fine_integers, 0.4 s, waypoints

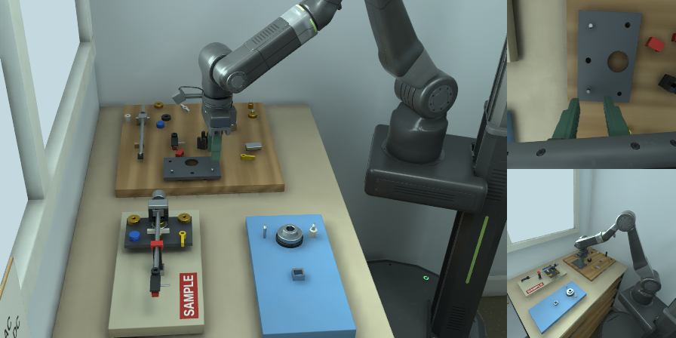R 528 294 94, 4 3 -100, 47 -88 -1, 30. Base. Camera 162 1512 888, 18 -81 -55, -97 -24 4
52816,29450,9442,-30286,-7578,-724,3034,0,0,0

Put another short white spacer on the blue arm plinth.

65467,21755,8754,-30495,-6696,-1211,3034,-6,3,1
